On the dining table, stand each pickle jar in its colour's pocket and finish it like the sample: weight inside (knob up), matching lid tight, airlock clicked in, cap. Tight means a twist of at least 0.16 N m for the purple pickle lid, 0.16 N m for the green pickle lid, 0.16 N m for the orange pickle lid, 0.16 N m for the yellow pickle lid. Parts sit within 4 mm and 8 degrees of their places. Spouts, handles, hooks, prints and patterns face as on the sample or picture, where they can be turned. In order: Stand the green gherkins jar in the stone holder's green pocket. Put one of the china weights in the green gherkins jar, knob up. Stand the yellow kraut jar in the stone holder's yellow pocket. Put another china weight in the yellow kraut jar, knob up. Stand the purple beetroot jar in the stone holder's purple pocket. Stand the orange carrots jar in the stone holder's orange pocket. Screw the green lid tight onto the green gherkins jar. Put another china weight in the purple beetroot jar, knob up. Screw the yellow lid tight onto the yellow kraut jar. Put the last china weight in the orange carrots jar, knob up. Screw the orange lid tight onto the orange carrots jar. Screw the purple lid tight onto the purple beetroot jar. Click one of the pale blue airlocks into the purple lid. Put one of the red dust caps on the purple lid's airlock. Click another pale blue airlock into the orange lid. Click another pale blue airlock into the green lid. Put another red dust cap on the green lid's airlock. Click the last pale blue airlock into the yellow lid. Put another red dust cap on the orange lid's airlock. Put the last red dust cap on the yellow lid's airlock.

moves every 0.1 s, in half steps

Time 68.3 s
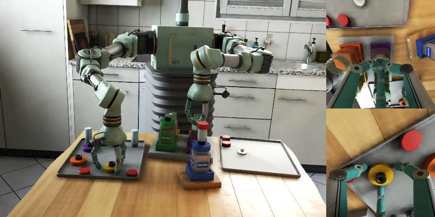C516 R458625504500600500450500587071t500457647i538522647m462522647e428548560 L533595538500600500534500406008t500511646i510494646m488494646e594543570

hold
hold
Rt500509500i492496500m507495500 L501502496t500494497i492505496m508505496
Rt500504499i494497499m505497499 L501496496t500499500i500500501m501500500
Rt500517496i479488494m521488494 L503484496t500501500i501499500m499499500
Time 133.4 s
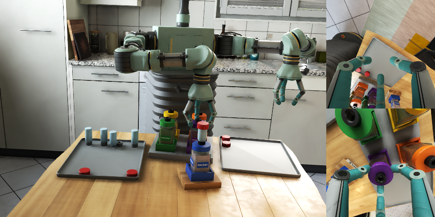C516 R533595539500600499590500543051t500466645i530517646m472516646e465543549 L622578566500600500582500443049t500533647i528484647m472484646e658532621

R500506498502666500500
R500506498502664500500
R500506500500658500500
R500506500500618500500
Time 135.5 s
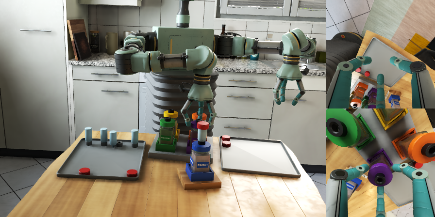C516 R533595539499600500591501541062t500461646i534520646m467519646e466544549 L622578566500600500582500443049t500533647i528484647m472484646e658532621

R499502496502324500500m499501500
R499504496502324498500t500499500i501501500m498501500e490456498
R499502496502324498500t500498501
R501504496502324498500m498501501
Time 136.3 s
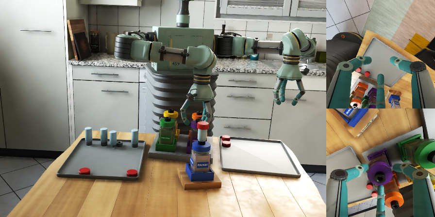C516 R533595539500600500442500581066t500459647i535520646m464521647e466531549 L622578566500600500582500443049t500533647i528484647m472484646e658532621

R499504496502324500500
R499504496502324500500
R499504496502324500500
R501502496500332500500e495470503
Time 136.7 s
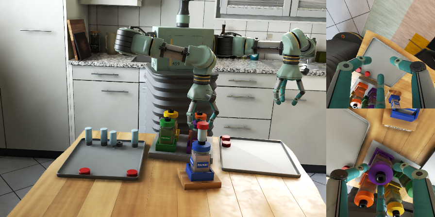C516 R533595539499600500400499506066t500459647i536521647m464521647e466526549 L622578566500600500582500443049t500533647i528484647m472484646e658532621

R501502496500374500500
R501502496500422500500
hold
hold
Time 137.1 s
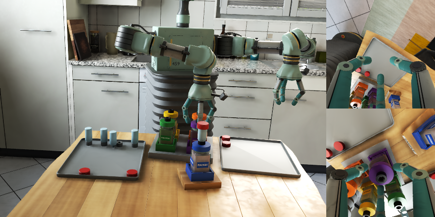C516 R533595539499600500411499454066t500459647i536520647m464521647e467525550 L622578566500600500582500443049t500533647i528484647m472484646e658532621

hold
hold
hold
Rt500504500i496498500m504498500
R498504498500502500500t500505500i495497500m505497500
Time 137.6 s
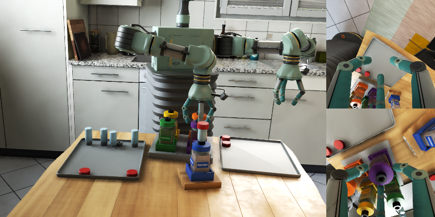C516 R533595539499600500412499452065t500460647i535520647m465521647e467525550 L622578566500600500582500443049t500533647i528484647m472484646e658532621

R498504498500504500500t500505500
R498504498502510500500t500505500i495497500m505497500
R501504496502528498500t500508498i489494497m510494497
R501502496502554498500t500516494i477487490m521488491
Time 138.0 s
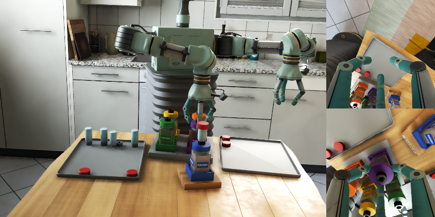C516 R533595539499600500410499456054t500466647i532518647m471517647e467525550 L622578566500600500582500443049t500533647i528484647m472484646e658532621

R501504496500586498500t500520492i472484487m524486488
R501502496500614500500t500516494i476486490m520488491
R500502498500632500500t500514495i478488491m518490492
R498502498500642500500i479488492m517490493
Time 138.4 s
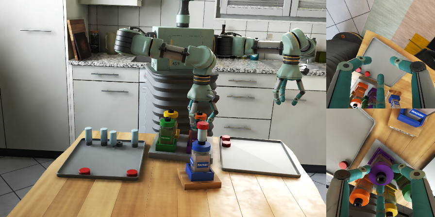C516 R533595539500600500401500512051t500467646i531518646m472516646e466527549 L622578566500600500582500443049t500533647i528484647m472484646e658532621

R498502498500646500500i480488492m517491493
R498502498500646500500
R499504496500646500500
R501504496500648500500i478488491m517490493
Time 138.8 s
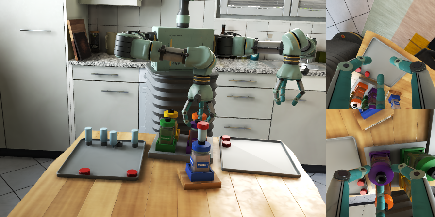C516 R533596539500600500434500575051t500466646i531517646m472516645e465531549 L622578566500600500582500443049t500533647i528484647m472484646e658532621

R499504496500648500500
R498504498500648500500
R498504498500648500500
R498504498500648500500t500517495i478487491m519491493
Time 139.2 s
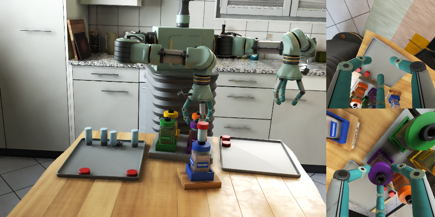C516 R533596539500600499493500600051t500466646i531517646m472515645e465535549 L622578566500600500582500443049t500533647i528484647m472484646e658532621

R498504498500648500500t500517494m520491492
R498504498502646500500e496534501
R500504498502646500500
R500506498502646500500
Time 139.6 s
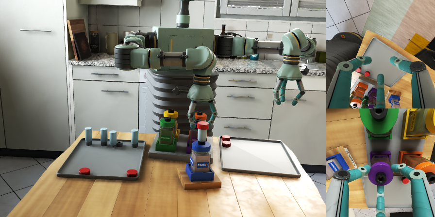C516 R533596539500600500569500572051t500466646i531517646m472516645e465540549 L622578566500600500582500443049t500533647i528484647m472484646e658532621

R500506498500648500500
R500506500500642500500i477486490m520490492
R500506500500608500500
Ri475488490m518488492
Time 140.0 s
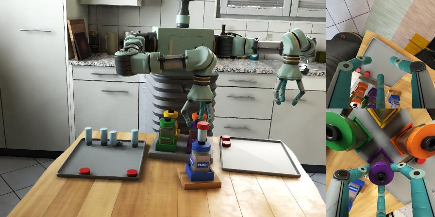C516 R533596538500600499599500514051t500466646i533514646m475518645e465546550 L622578566500600500582500443049t500533647i528484647m472484646e658532621

Rt500517494i474489490m517487492
R500504502i472492490m515484493
Ri470493489m513483493
hold
Rt500513496i479492493m512489495 Lt500499500i499501500
Rt500505499i492498499m504495499 Lt500496499i495503498m505503499
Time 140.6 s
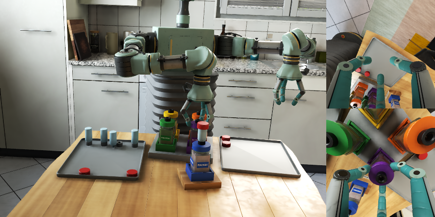C516 R533596538499600499600501507051t500466646i534513646m476520645e466546550 L622578566500600500582500443049t500533647i528484647m472484646e658532621

Rt500499500i501500500m499500500 Lt500499500i499500500m500500501
Rt500498500i502501500m499500500
Rt500497500i504502500m498501500 Li502499501m499499501
Rt500496500i504503500m498501500
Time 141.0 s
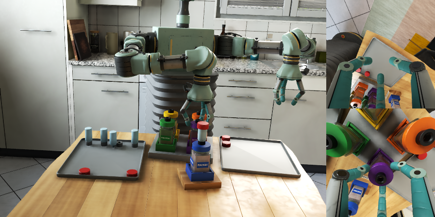C516 R533596539499600499600501506056t500464646i535513646m473522645e466547550 L622578566500600500582500443046t500531646i526484646m473484647e658532621

Rt500495500i503505500m493501500
Ri501505500m491500500
Rt500497501i499505501m491500501
Ri499503500m496499501
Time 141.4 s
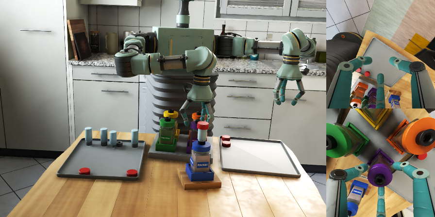C516 R533596539499600500600501506068t500459646i538519647m464522646e466547550 L622578566500600500582500443047t500531647i527484647m473484647e658532621

R501500496
R501490496m501499500 L489508496500502500500
R496472497 L476518496500506500500
R480446498i500501500 L452536498500514500500
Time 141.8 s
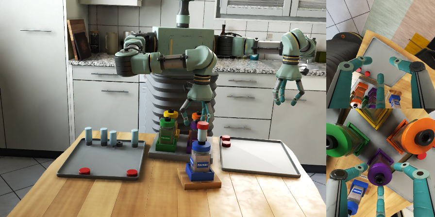C516 R533595539499600500600501506069t500458647i537521646m463522646e466546550 L621579566500600500582500442047t500531647i527484647m473484647e658533620

R457424503500498498500 L427554497500520500500
R419426508500494500500 L407570498500526500500
R388440515500490500500 L391578497500530500500
R362466520502488500500 L385584496500532500500
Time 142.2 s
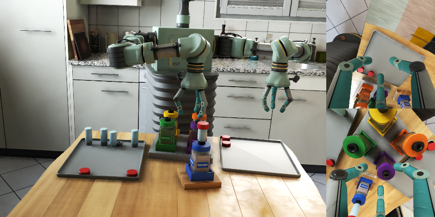C516 R527585540500600499600500507069t500458647i537521646m463522646e457539550 L612586566500600500576500435047t500531647i527484647m473484647e655538615

R350486522502488500500 L381586497500534500500
R346500524502488500500 L381588497502532500500
R346510524502488500500 L381588497502532502500
R348522524502488500500 L381588497500532502500
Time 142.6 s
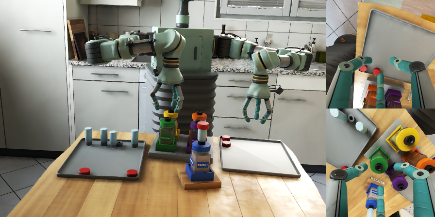C516 R502582544500600500599500514069t500458647i537521646m463521646e436537555 L592599566501600500563500422047t500531647i527484647m473484647e648545605

R350534524502488500500 L380588499500532502500
R349544524502488500500 L385586498500532500500
R351548525500488500500 L393578497500530500500
R352550523500488502500 L415564497500524500500
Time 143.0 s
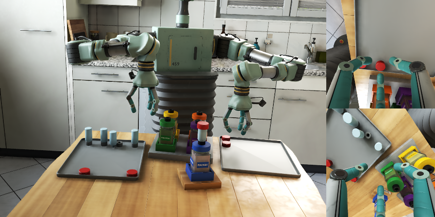C516 R480587548500600500598500520069t500458647i537521646m463521646e415540566 L575612566500600500549500413047t500531647i527484647m473484647e637554595

R352552523500488502500 L438548497500518500500
R354552523500488502500 L464530498
R354552523502488500500 L482518499
R354550523500488500500
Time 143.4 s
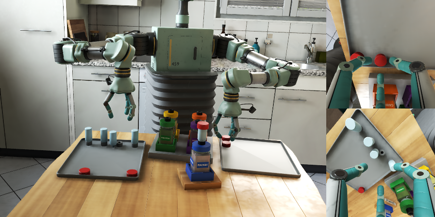C516 R458595551500600500597500526069t500458647i537521646m463521646e398541582 L567617566501600500542500409047t500531647i527484647m473484647e631558591

R354550523502488500500
R358548524500490502500
R366546521500490502500
R389538517500492502500
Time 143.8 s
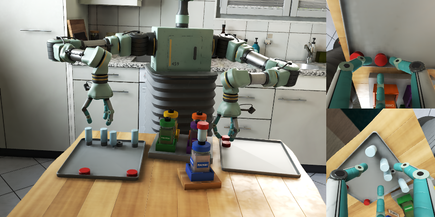C516 R437602555500600500595500532069t500458647i537521646m463521646e387541599 L567618566500600500542500409047t500531647i527484647m473484647e631558591

R417528512
R450518505
R475510502
hold
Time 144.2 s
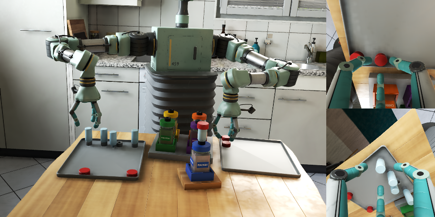C516 R426605557500600500594500534069t500458647i537521646m463521646e384540607 L567618566500600500542500409047t500531647i527484647m473484647e631558591

hold
hold
R500502498500498500500
hold
hold
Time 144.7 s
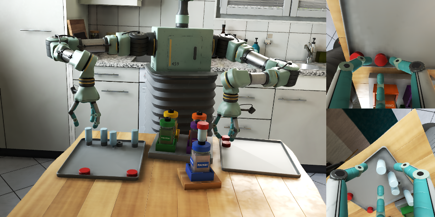C516 R426605557500600500594500534069t500458647i537521646m463521646e384539607 L567618566500600500542500409047t500531647i527484647m473484647e631558591

hold
R502510498t500505500i497498500m503498500
R504520499t500512500i490494500m510494500
R504538501t500512500i490494500m510494500
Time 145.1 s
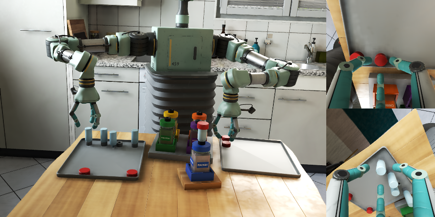C516 R426606557500600500594500535061t500463647i534520647m466520646e384540607 L567618566500600500542500409047t500531647i527484647m473484647e631558591

R504550499t500506500i495497500m509495500
R502552498t500503500i496498500m504498500
R502544498t500504499i497498499m503499499
Rt500509497i490494497m508495497
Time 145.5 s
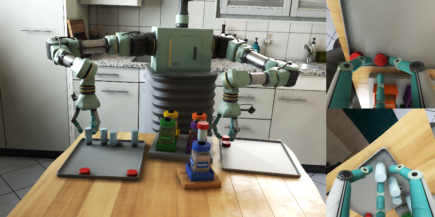C516 R426613557500600500594500535044t500471647i527516646m474515646e384541606 L567618566500600500542500409047t500531647i527484647m473484647e631558591

R500516498t500500499i499499500m501499500
Rt500497501
hold
Rm498501501
hold
